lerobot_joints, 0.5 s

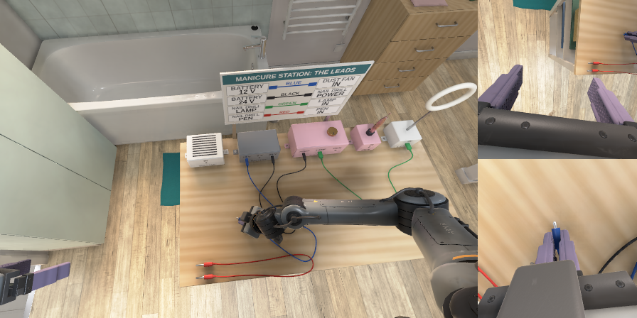R joints 26 41 -80 106 -25 -46 63, 327 -77 873, 28 29 -92, 72 -69 0, 11. L joints 105 97 -97 134 -80 11 -72, 328 376 1215, 16 -27 -95, -37 -91 20, 94. Torso joints 696. Base. Head -19 66. Camera 216 -19 1726, 38 -13 -91, -33 -94 0
{"right_j1.pos": 26.3, "right_j2.pos": 40.9, "right_j3.pos": -80.4, "right_j4.pos": 105.9, "right_j5.pos": -25.2, "right_j6.pos": -46.5, "right_j7.pos": 62.6, "right_grip.pos": 11, "left_j1.pos": 105.2, "left_j2.pos": 97.2, "left_j3.pos": -97.4, "left_j4.pos": 133.8, "left_j5.pos": -79.6, "left_j6.pos": 11.0, "left_j7.pos": -71.7, "left_grip.pos": 100, "t1.pos": 695.9, "forward.pos": 0.0, "left.pos": 0.0, "turn_left.pos": 0.0, "pan.pos": -19.2, "tilt.pos": 66.0}

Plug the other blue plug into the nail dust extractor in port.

{"right_j1.pos": 28.2, "right_j2.pos": 31.7, "right_j3.pos": -69.6, "right_j4.pos": 103.1, "right_j5.pos": -40.5, "right_j6.pos": -57.8, "right_j7.pos": 85.2, "right_grip.pos": 0, "left_j1.pos": 105.3, "left_j2.pos": 97.2, "left_j3.pos": -97.4, "left_j4.pos": 133.8, "left_j5.pos": -79.6, "left_j6.pos": 11.0, "left_j7.pos": -71.7, "left_grip.pos": 100, "t1.pos": 695.9, "forward.pos": -0.1, "left.pos": 0.0, "turn_left.pos": 0.0, "pan.pos": -19.2, "tilt.pos": 66.0}
